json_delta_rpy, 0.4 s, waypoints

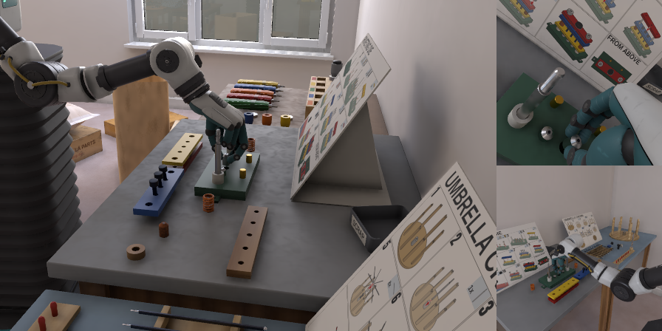R 644 -363 850, 0 1 -100, 99 -17 -1, 8, tips 16 36 124, 24 58 125, 7 59 125, -10 42 56, -22 42 51. Base. Camera 675 -1300 1232, 2 92 -40, 100 -1 3

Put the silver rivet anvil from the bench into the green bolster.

{"arm": {"position": {"x": -0.6, "y": -0.2, "z": -9.4}, "grip": 0.00, "thumb": {"thumb_x": 0.6, "thumb_y": 11.2, "thumb_z": -3.4}, "index": {"index_x": -1.5, "index_y": -6.3, "index_z": -2.5}, "middle": {"middle_x": -0.5, "middle_y": -6.0, "middle_z": -2.4}, "ring": {"ring_x": 0.6, "ring_y": -1.2, "ring_z": 1.0}, "little": {"little_x": 0.9, "little_y": -1.3, "little_z": 1.0}}, "base": {"forward": 0.0, "left": 0.8, "turn_left": 0.0}}
